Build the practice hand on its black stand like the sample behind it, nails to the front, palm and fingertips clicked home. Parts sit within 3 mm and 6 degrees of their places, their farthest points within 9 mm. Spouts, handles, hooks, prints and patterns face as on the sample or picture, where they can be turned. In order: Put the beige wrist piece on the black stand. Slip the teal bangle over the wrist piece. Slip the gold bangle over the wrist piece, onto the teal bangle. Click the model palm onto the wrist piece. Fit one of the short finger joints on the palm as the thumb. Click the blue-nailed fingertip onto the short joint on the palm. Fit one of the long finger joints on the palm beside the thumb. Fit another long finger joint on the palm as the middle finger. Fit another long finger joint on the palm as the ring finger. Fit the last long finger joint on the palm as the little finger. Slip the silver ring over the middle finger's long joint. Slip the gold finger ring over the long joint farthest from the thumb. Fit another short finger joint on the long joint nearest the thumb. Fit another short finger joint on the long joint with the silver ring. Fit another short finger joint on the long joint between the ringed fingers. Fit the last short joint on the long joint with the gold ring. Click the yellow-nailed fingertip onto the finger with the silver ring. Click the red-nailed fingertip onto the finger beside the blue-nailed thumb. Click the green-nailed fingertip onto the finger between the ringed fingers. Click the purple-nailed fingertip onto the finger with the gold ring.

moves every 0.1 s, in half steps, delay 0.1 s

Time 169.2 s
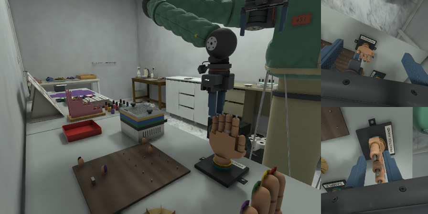C516 R545542383500600500579500561032e495432485 L589478412500600500575500434110e665338356

R434480540507500505500e497490549
R425520545508500506500e497506539
R420542547509500508500e498516528
R420546547509500508500e496536535
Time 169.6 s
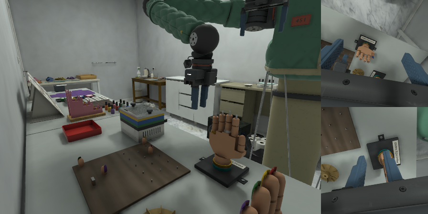C516 R530540392497600504579500561032e495430495 L589478412500600500575500434110e665338356

R421548546511500509500e496550538
R421548549511500509500
R422548551511498509500
R422544548511498509500
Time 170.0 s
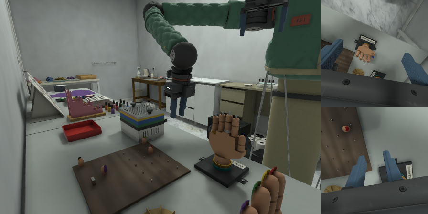C516 R513551402491599512579500562032e494437504 L589478412500600500575500434110e665338356

R422546548511500509500e498544520
R421546549511500509500e500544518
R422546548509500508500
R421548546509500508500
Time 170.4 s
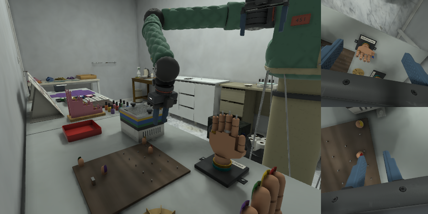C516 R496562412485597519578500562032e494444510 L589478412500600500575500434110e665338356

R430548541508500506500
R443550535505500506500
R464548523504500505500e502548496
R487538509
